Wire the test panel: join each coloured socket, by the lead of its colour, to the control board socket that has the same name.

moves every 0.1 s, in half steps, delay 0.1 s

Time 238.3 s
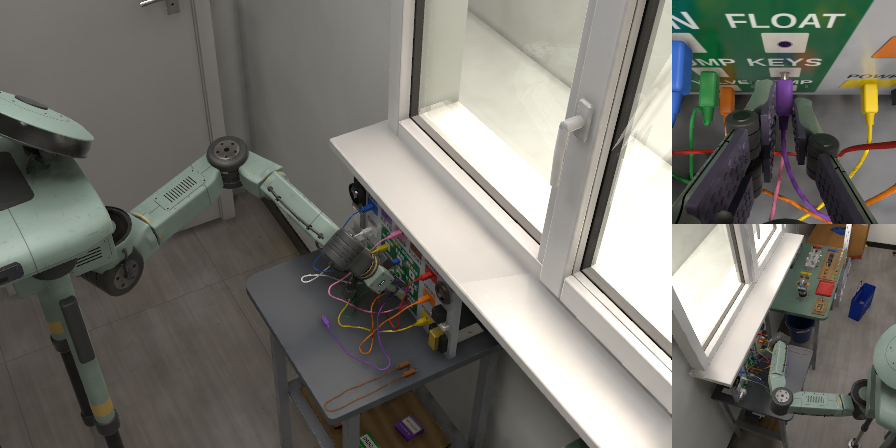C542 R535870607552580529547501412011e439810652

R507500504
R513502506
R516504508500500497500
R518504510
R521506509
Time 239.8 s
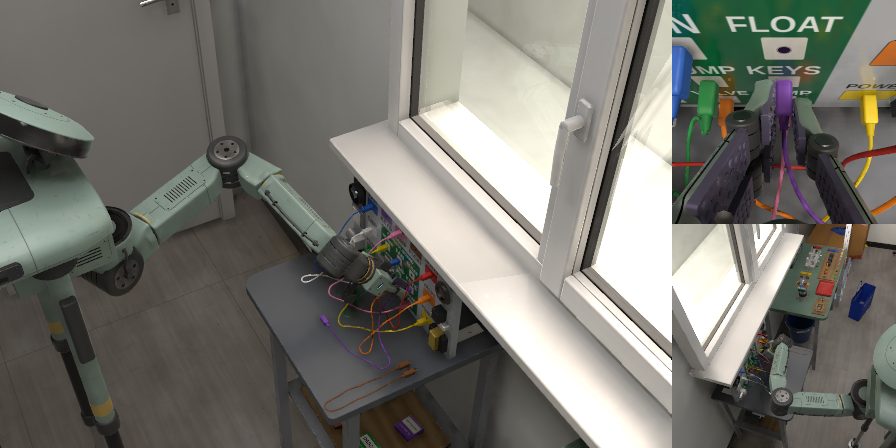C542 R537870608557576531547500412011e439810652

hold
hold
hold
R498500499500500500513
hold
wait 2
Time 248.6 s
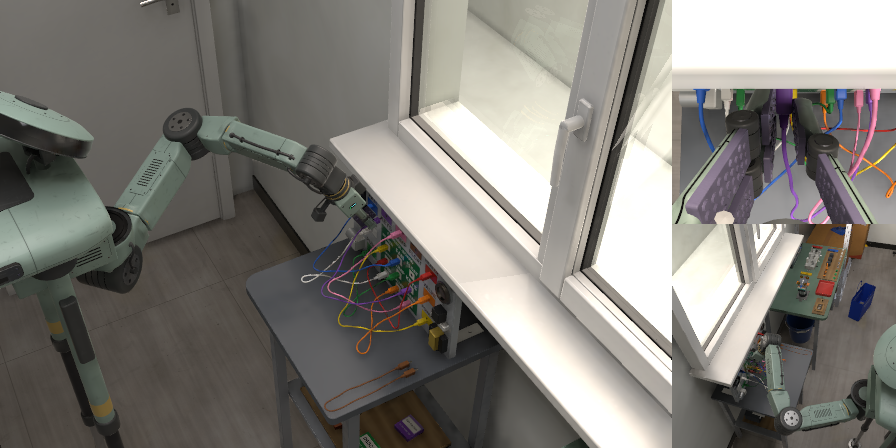C542 R518837632545586525547500412011e415799664

R509500505
R507500504
R507500504
R507500504
R506500502501500498500
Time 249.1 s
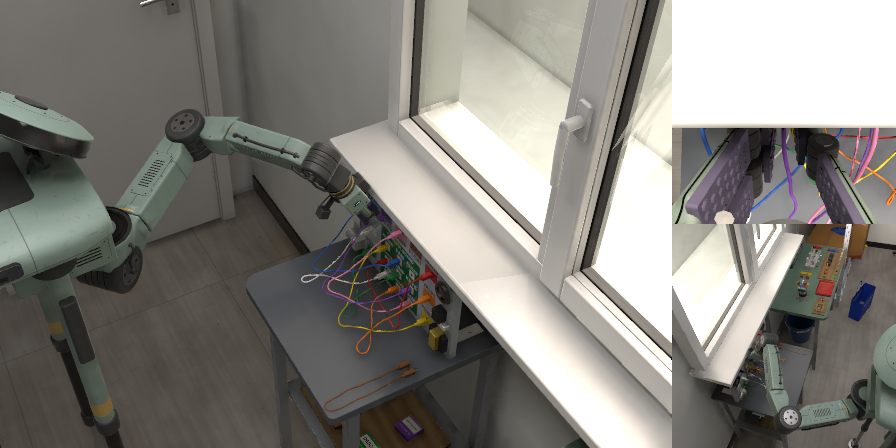C542 R521836633545586524547500412011e417799664

R503496503505502491500
R503492503510502482500
R502488501511500478500
R503490500511500478500e478496508
R504496501507500485500
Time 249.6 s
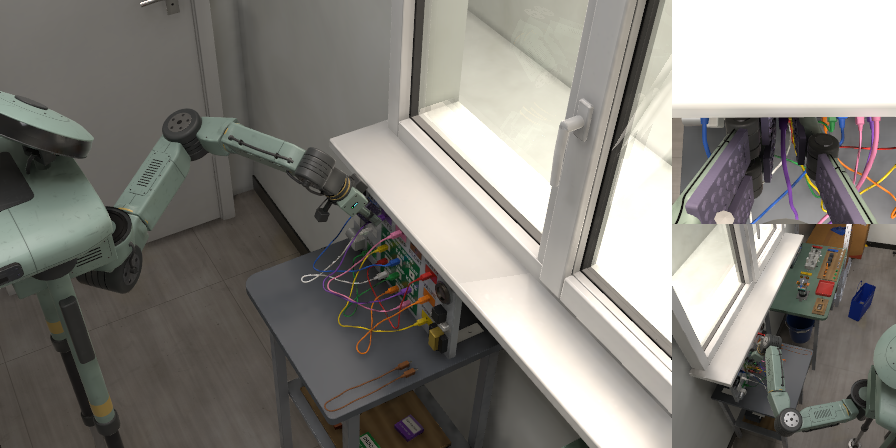C542 R521836633552580528547500412011e414800665

R510500503
R513502506501500496500
R516502508
R516504508
R518504507
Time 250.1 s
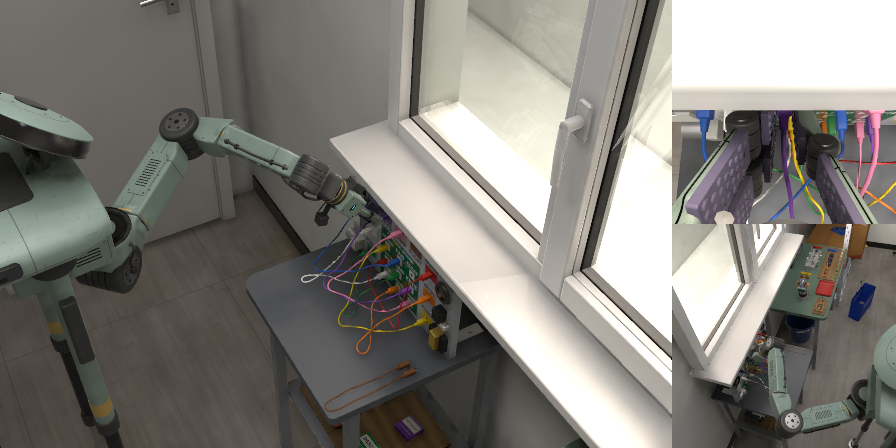C542 R522836634557576531547500412011e413800666

hold
hold
R511502506
R507502504
R503502503
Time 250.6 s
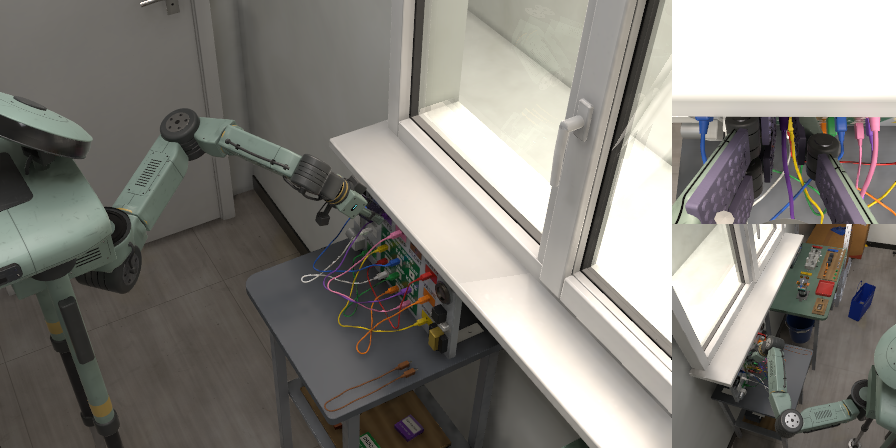C542 R522836634557576531548500412011e413800665

R500500500
hold
hold
R500500500500500500513
hold
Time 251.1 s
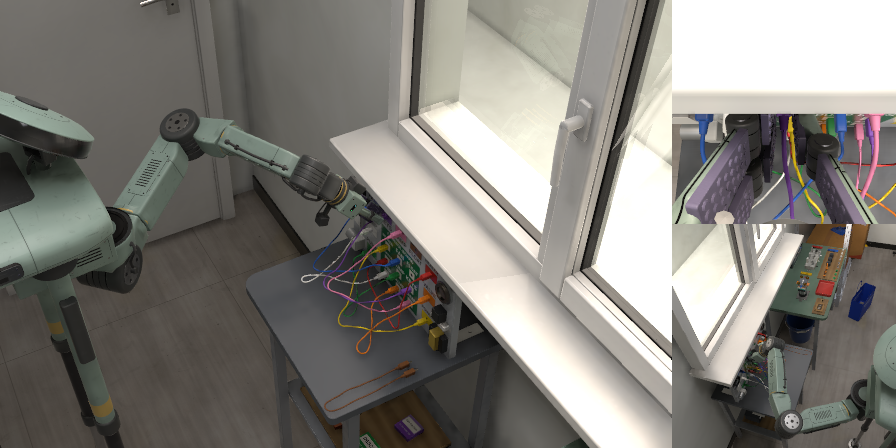C542 R522836634558576531547500412011e413800666

hold
R500500500
hold
hold
hold
hold
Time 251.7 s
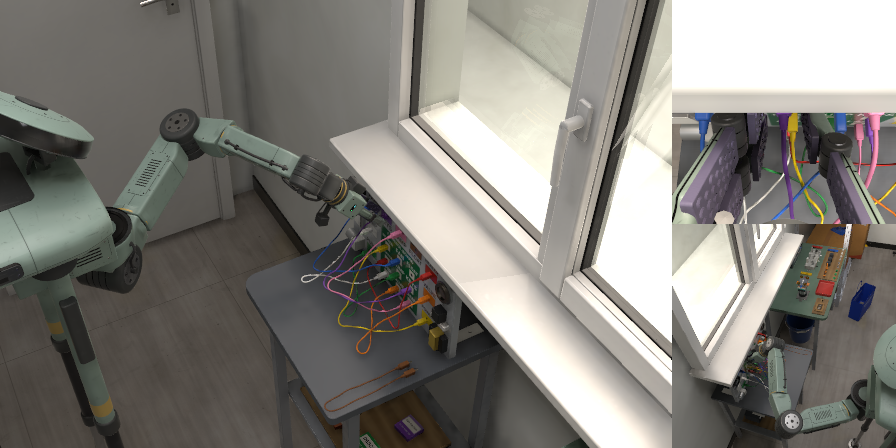C542 R522836634558576531547500412024e413800666

R476482488500500500494e486484501
R454466475499500502500e476472501
R436456455498502506500e477466497
R436462439495502509500e492470491
R454488421493500512500e530496486
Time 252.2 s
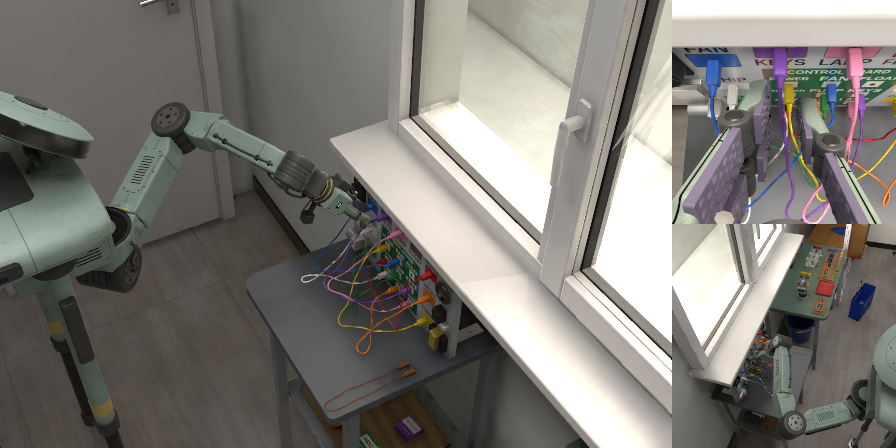C542 R512829627556577530546500411018e409796666

R481518409494500513500e565516478
R508546405494500513500
R524558411494500513500
R530562413493502512500
R532562417494502511500
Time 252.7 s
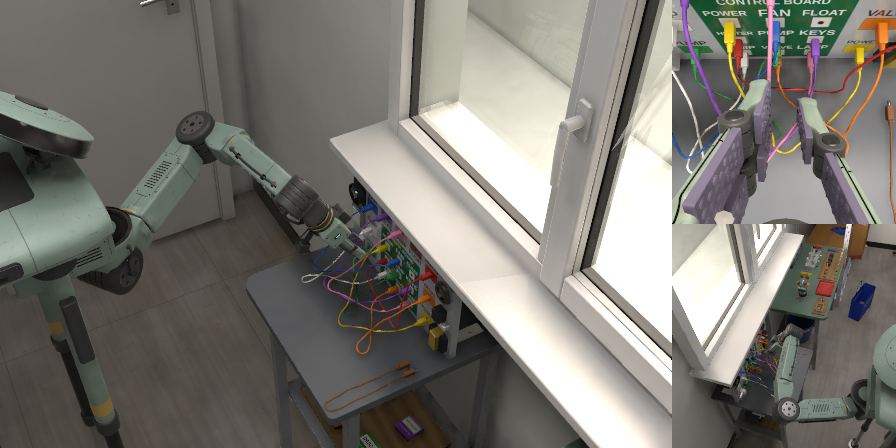C542 R512837605548584525547500411018e424797659

R533564416494502511500e575518447
R532562417494500511500e569516445
R532562417493500512500
R532562417493502512500
R532562417494502511500
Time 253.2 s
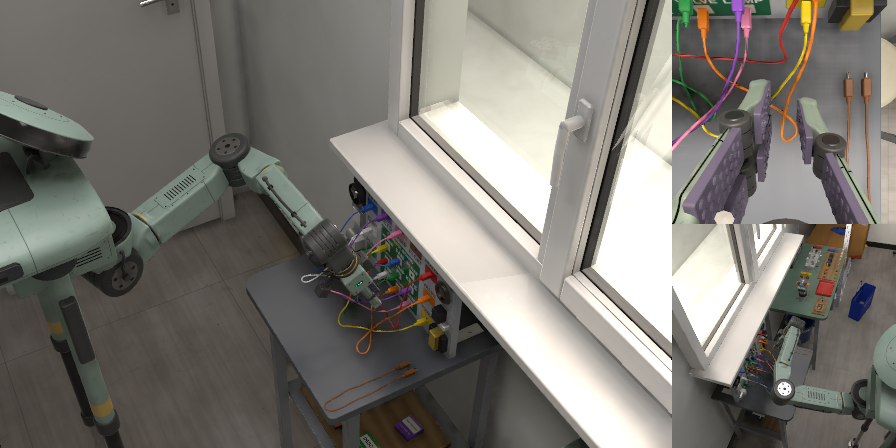C542 R520853583538590520546500411018e443803646

R531560419494502511500e555532437
R527554429495502509500e544528443
R523544441495500506500e535526451
R514526465497500503500e519514471
hold
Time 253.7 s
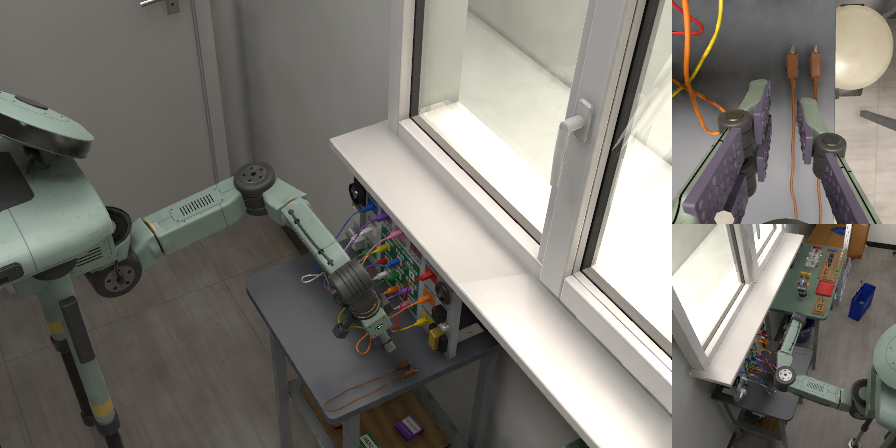C542 R528867565531594516545500411018e457811630

hold
hold
hold
hold
R509530505499498502500
R520562511499496502500
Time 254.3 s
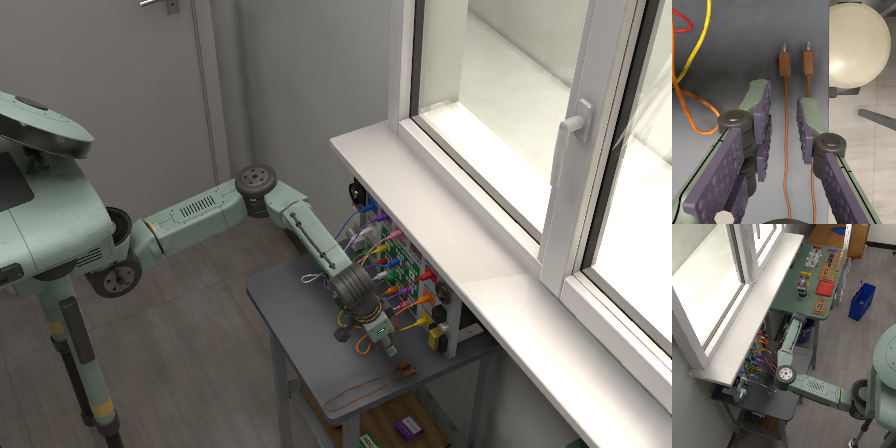C542 R528867564531594516545500411018e458812629

R525578513500494500500
R522572511e505534497
R519560508e505524494
R515546507
R509526505
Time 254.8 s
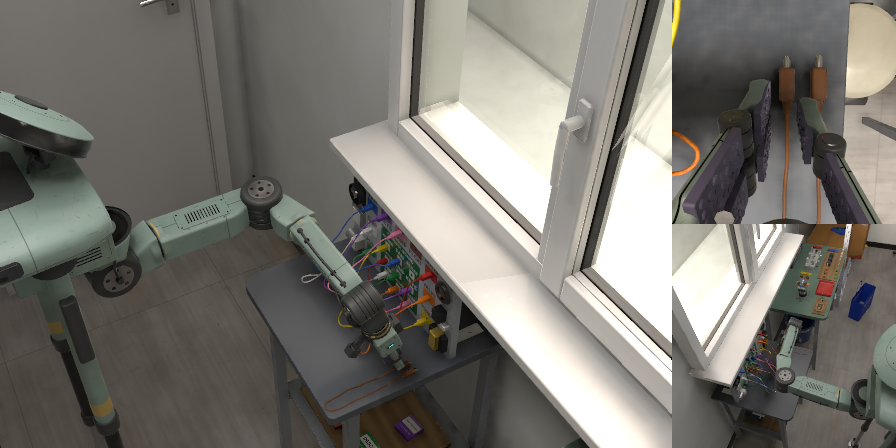C542 R533884567530594517548500412018e459821628

hold
R502504501500498500500
hold
hold
R500504500500500500482
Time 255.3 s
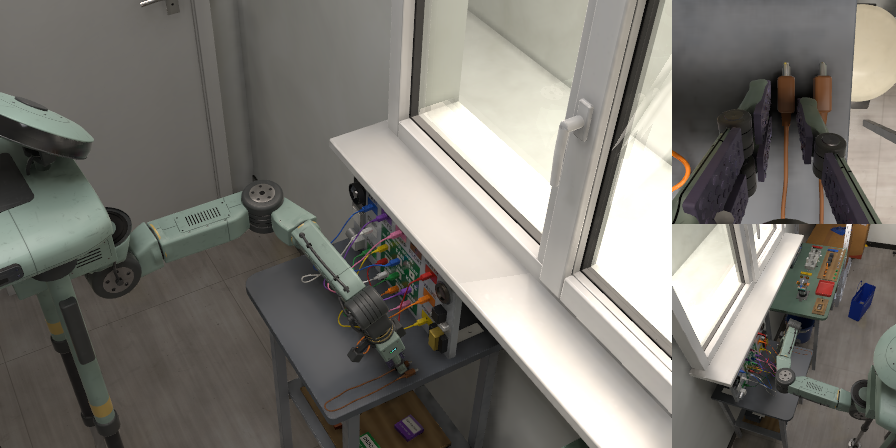C542 R534887567529594517549500413018e459822627

hold
hold
hold
hold
hold
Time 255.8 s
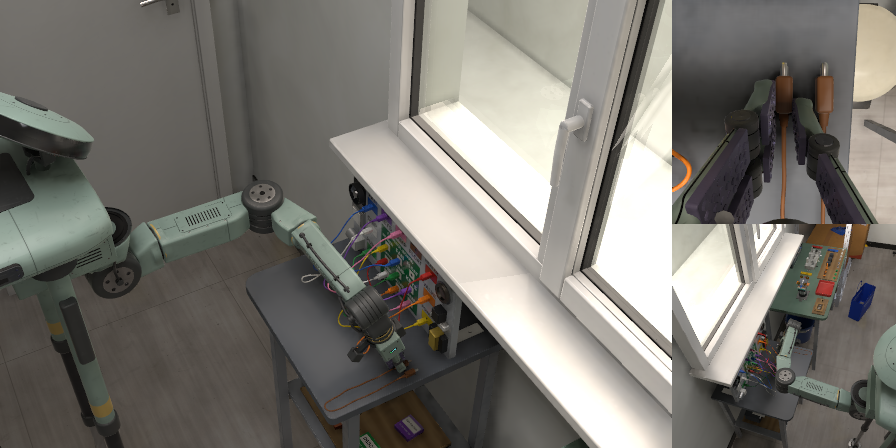C542 R534887568529594517549501413011e459822627

hold
R501502498
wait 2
R490470500500502497500
R478436505
R466408516500502497500e478450533
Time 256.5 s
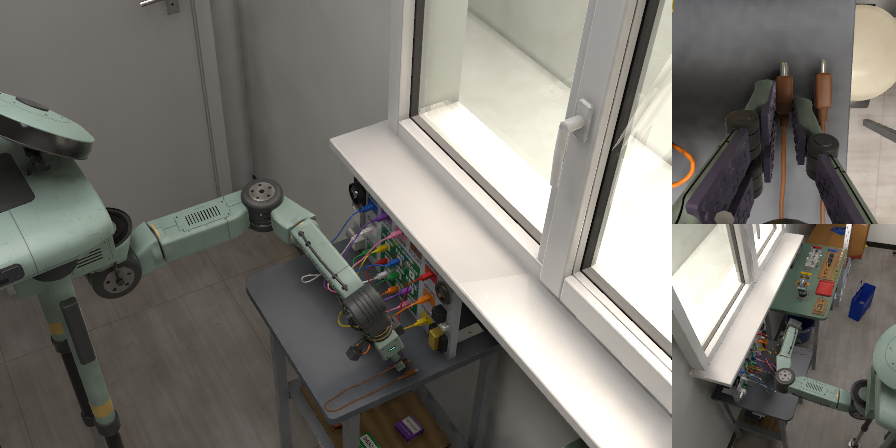C542 R533883568531594517548500412011e459822628

R459406528501502498500e471444538
R453414547503502497500e460450552
R449424564e448460563
R452432580503500497500e440462567
R460444586504498495500e437470564
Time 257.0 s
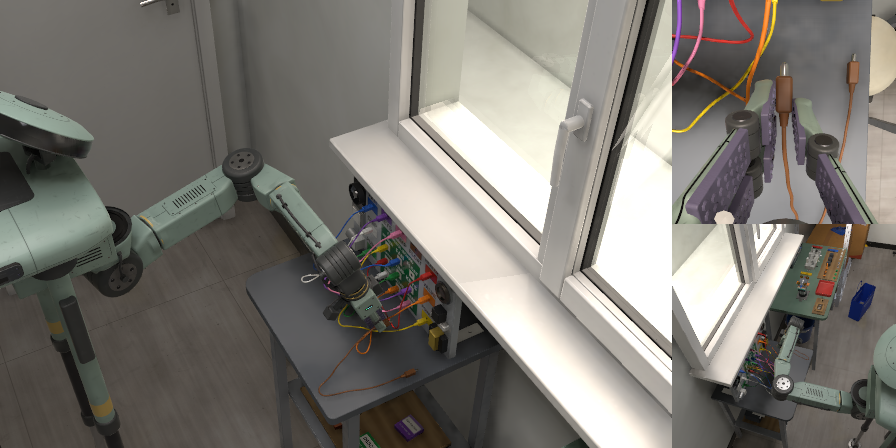C542 R521861579534593517547499411011e450809640

R487464591505498494500e444486555
R520486589506500492500e454494543
R545506574506500492500
R558514558
R558516540501500496500
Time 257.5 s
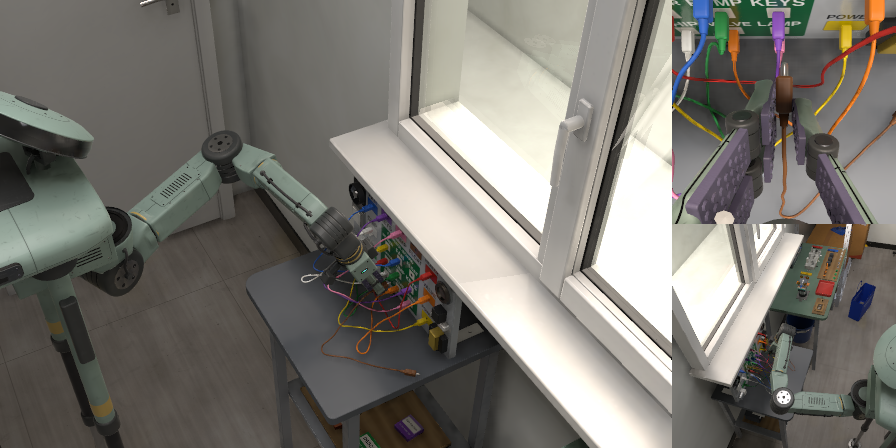C542 R524856600539590521547500412011e437806652

R550516531
R530510517
hold
hold
hold
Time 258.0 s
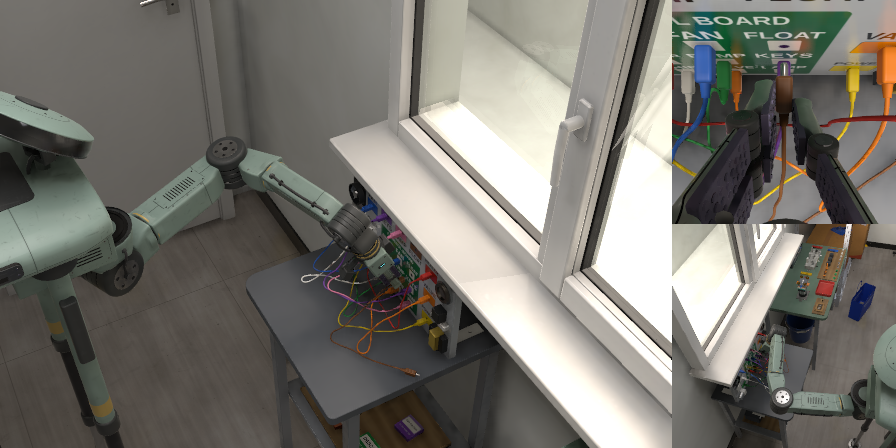C542 R532859605540589521547500412011e439810651

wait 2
R506500502
R512500505
R513500506e505494494
R511500506
R509498505
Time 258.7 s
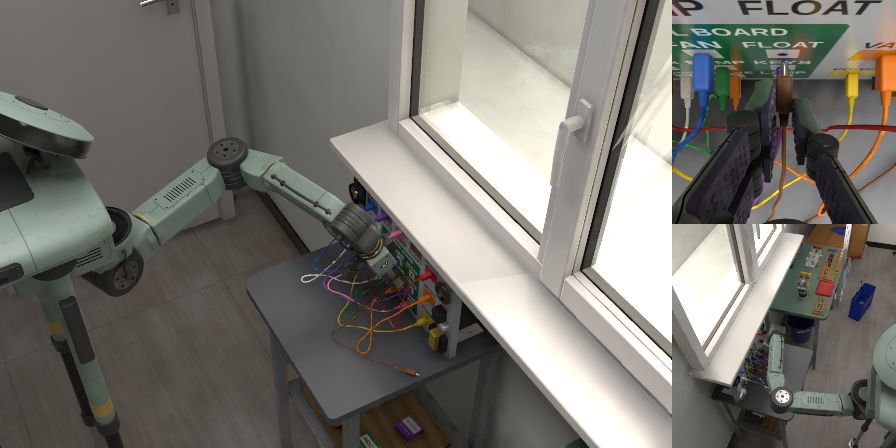C542 R534859606540589521547500412011e440810651

R507500504
R507500504
R506500502501500498500
R503498503507500488500
R502494501512500476500
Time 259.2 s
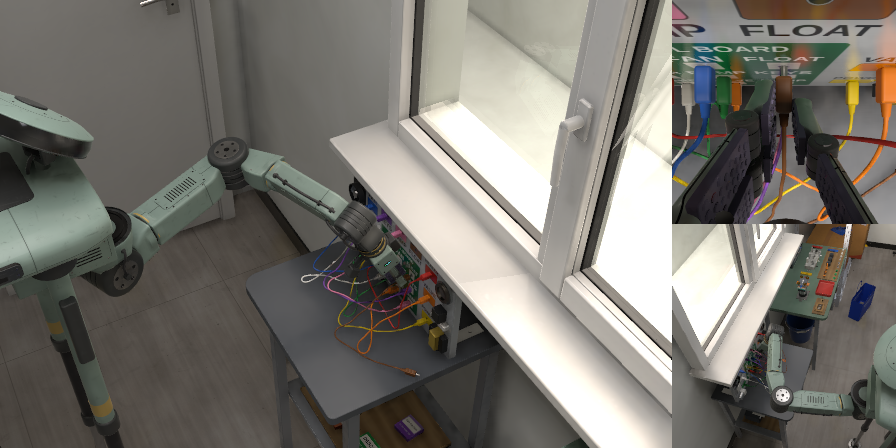C542 R535859607540589522547500412011e440809650

R502492501514500470500
R503494500514500470500
R504498501511500480500e495494503
R507500504505502491500
R513502506
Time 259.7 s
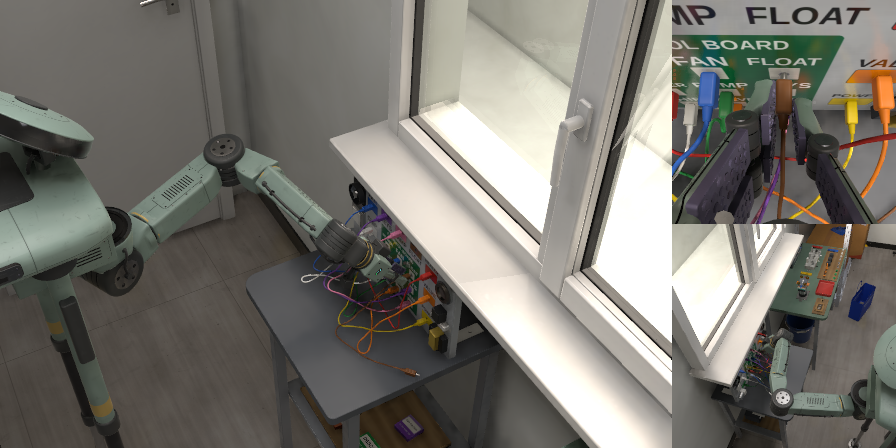C542 R535858607557576531548501412011e438809653

R516504508
R518504510
R518504510
R515504507
hold
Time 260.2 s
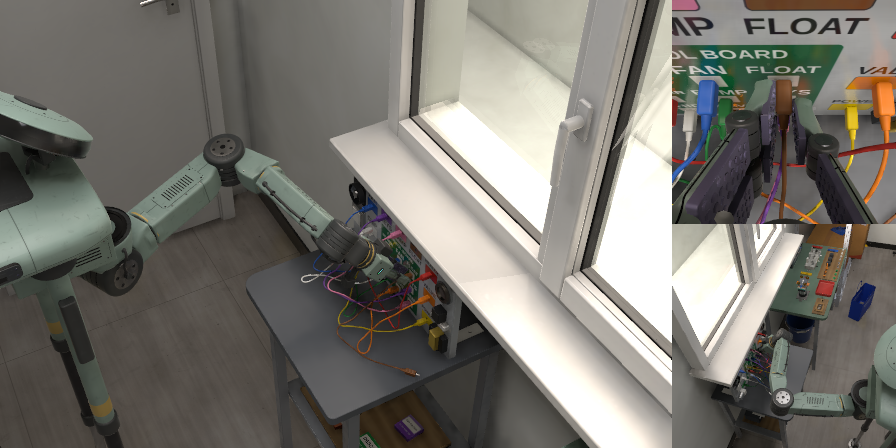C542 R536858607557576531547501412011e438809652

hold
R511504506
R506504502
R502502501
R498502499
hold
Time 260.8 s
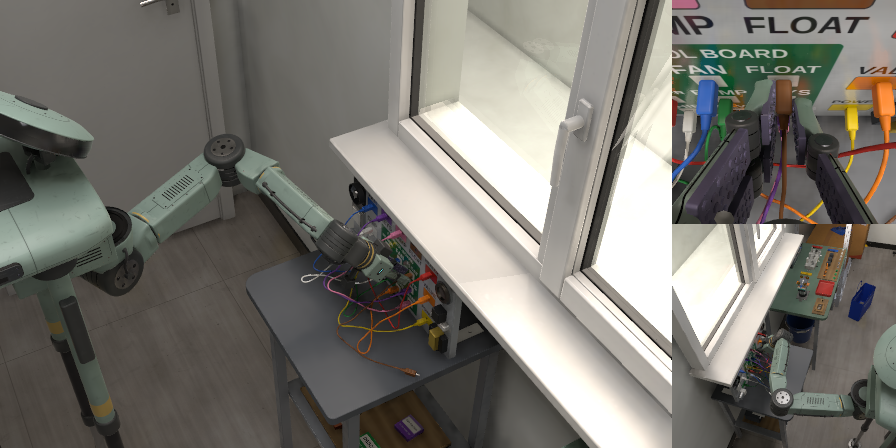C542 R536858607558576531547500412011e438809653

hold
hold
hold
R498500499499500502513
hold
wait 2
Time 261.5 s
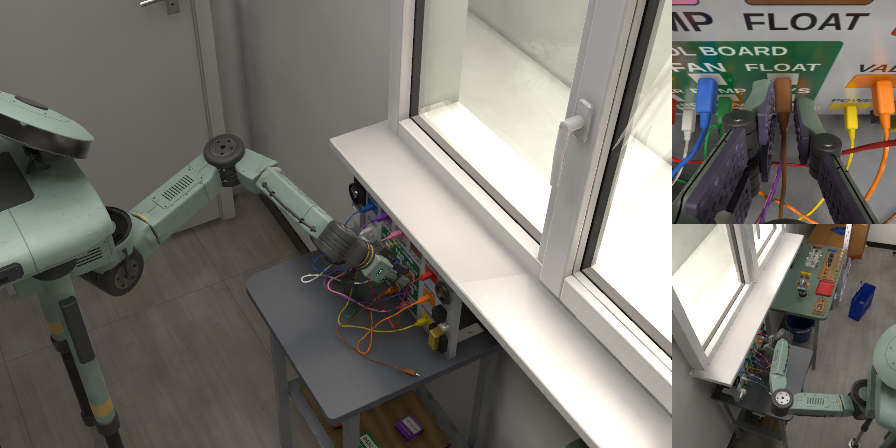C542 R536859607558576531547500412017e438809653

hold
hold
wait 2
R484478492500502500500e489478504
R466454482499506502500
R454440475498518506500
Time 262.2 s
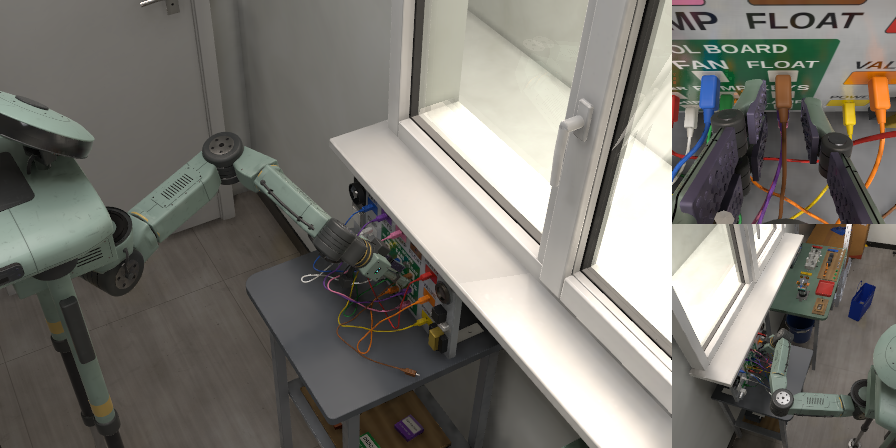C542 R534856606558576530546500411024e437808653

R452440473497530510500
R455444470495534512500
R455444463497536513500e470476514
R460454451497536513500
R464468439499536514500
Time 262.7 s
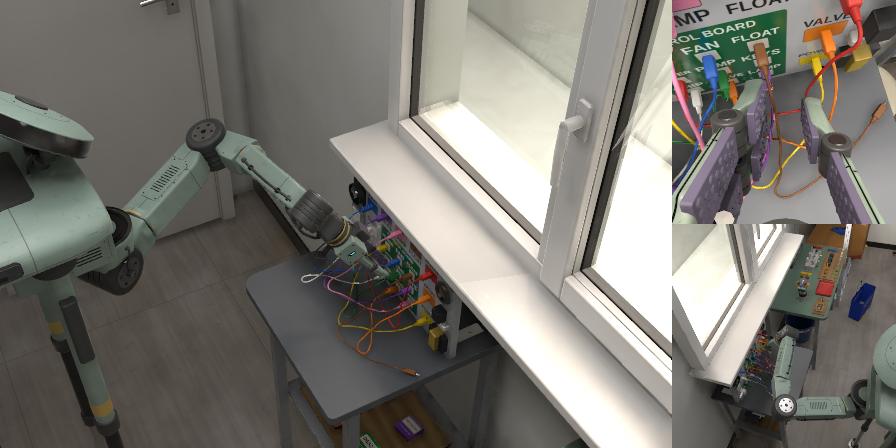C542 R522841598557581513521500402024e429801657

R484500435499536514500
R505528434500536513500
R521548440500536513500
R528556448500536513500e542532475
R531562456500536513500e539532475
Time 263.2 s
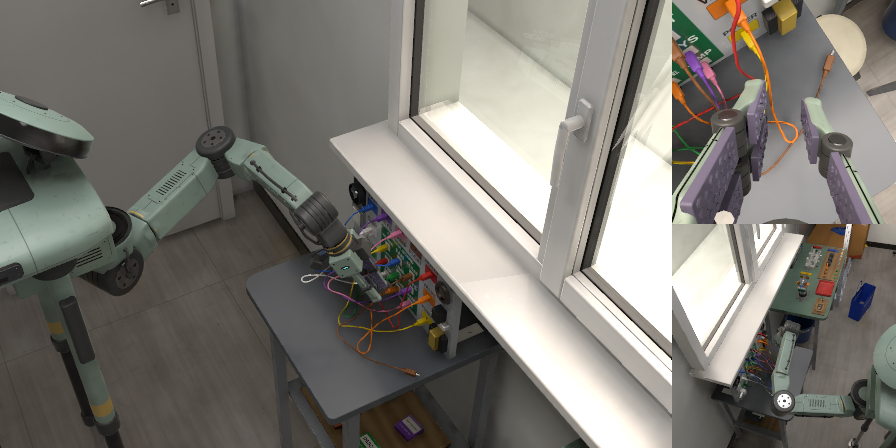C542 R522845582548588495489501401024e434804654

R533562460503534513500
R535564461504534511500
R533562460504536511500
R532560464504534511500
R528552469504530508500
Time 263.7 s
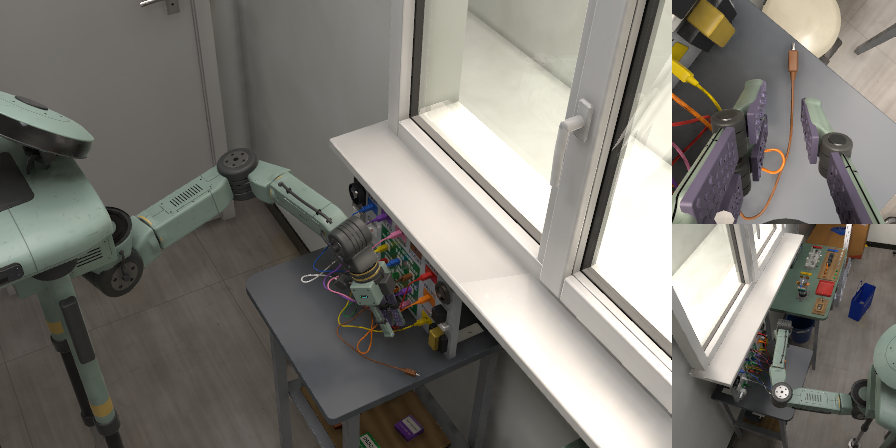C542 R530861571534593484458500409024e446814646

R517534480503518505500
hold
hold
hold
hold
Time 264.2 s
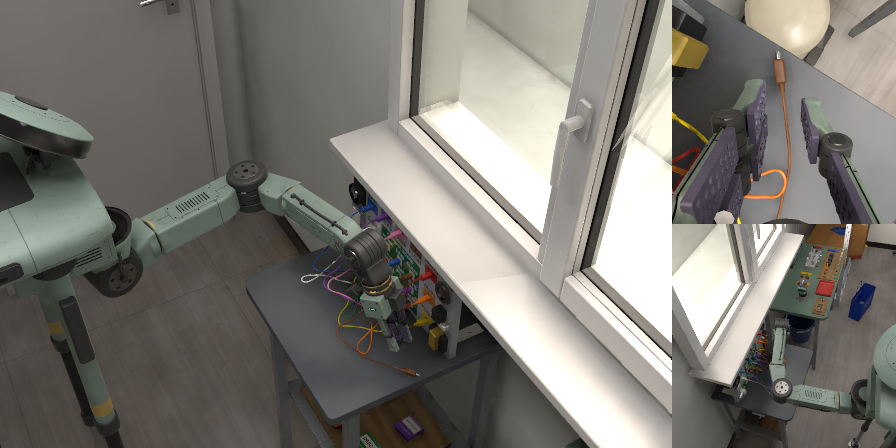C542 R533867568529594482449500414024e451818641

hold
R508532496500492500500e504506495
R515564491501484498500
R517580488500480500500
R516574490498484499500
R515560494498490499500e509526489
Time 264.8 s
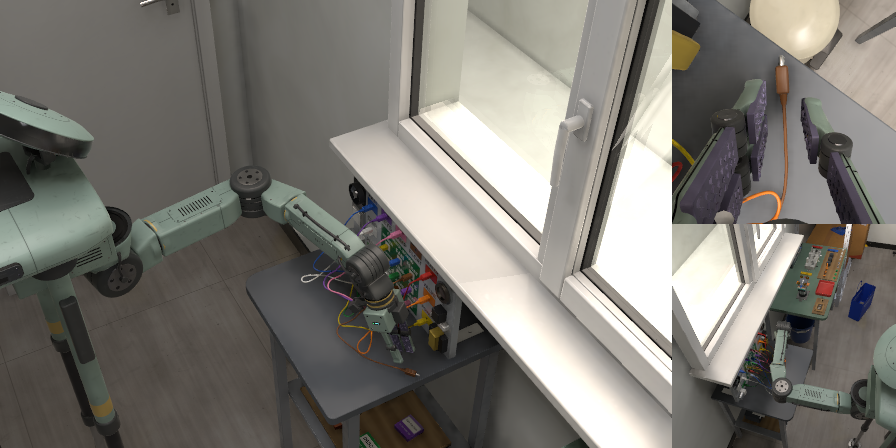C542 R536877566530594486457500410024e453822638

R509548495501494498500
R505526497
R501510498500500500500
hold
hold
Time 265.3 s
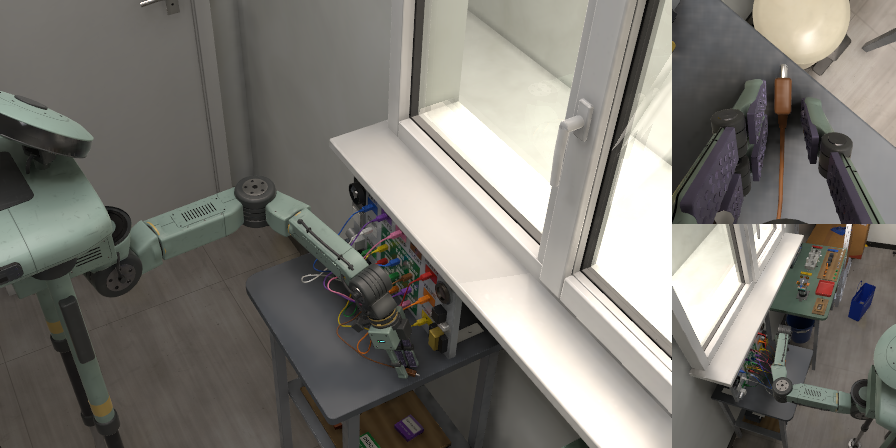C542 R538887565532594487462500408024e454826636

R502504501500500500476
hold
hold
hold
hold
